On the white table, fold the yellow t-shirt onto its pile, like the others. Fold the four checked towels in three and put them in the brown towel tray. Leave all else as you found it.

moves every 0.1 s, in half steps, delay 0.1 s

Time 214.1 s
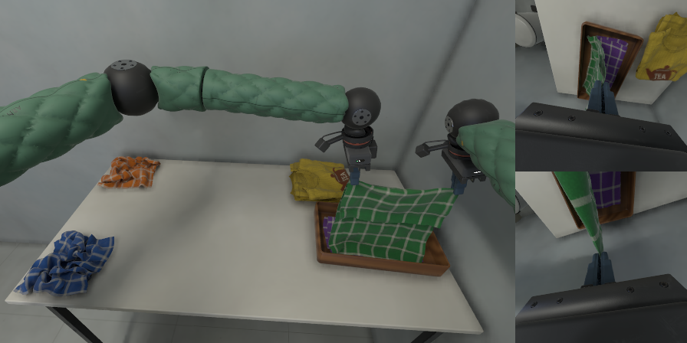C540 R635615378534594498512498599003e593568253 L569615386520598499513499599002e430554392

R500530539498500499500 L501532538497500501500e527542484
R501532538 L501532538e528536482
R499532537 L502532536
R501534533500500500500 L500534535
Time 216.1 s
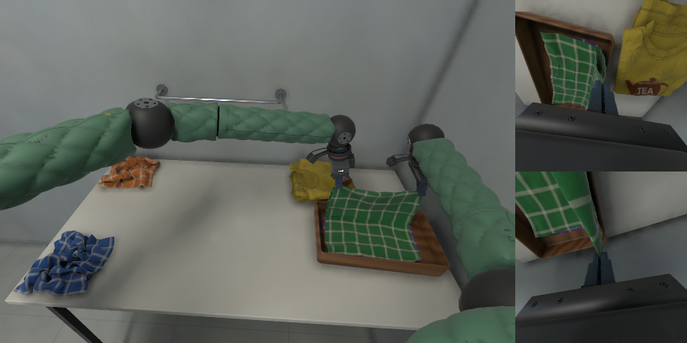C540 R638645405534594499512497599003e580580284 L572645413521598500512497599002e435573388

hold
hold
hold
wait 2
R497498492 L495498491502500501500
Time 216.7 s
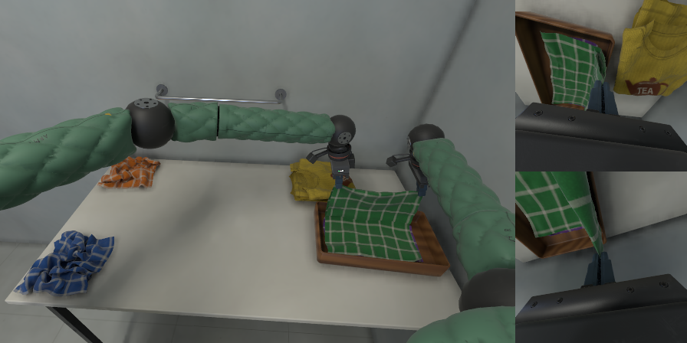C540 R638645405534594499512497599003e580580284 L572645413521598500512497599002e436573388

R496502485503500499500 L496502485
R495506478 L495504478504500500500
R493508473504500500500 L494508473505500498500
R493512466507500499500 L492512468507500499500
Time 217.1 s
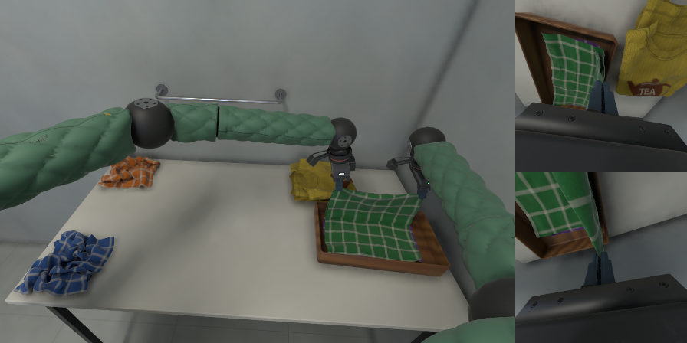C540 R638646403534594500512496599003e582581281 L572646411521598502512496599002e435573388

R495518463507500499500 L492518464507500499500
R495520463507500499500 L493520462507500499500
R492522464506500501500 L492522464504500500500e517516486
R492526464504500500500 L491526465504500500500
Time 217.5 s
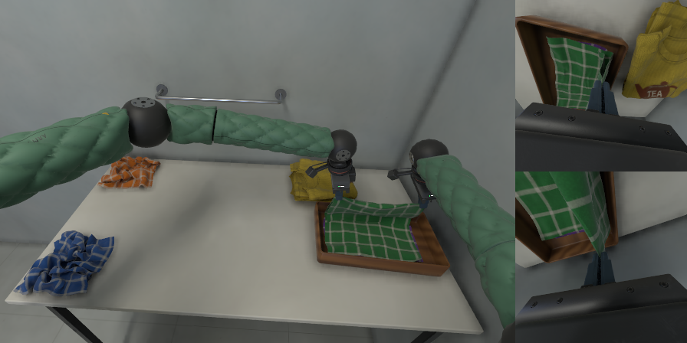C540 R637650396535593505512491599003e586583270 L571650404522597507512490599002e433574390

R492526468504500500500 L493526466504500500500
R492528468504500500500 L493530466504500500500
R495530467504500500500 L495530467504500500500
R495530467504500500500 L494528469504500500500
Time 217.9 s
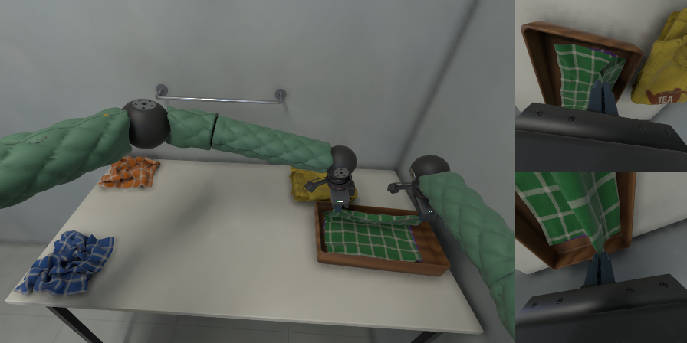C540 R636657389536593508512487598003e589586261 L570657396522597510512487598002e433575390

R495528467504500500500 L493528466
R492528468 L493526466503500499500e518522484
R494526464 L493528466503500499500
R493526466503500499500 L495526467503500499500
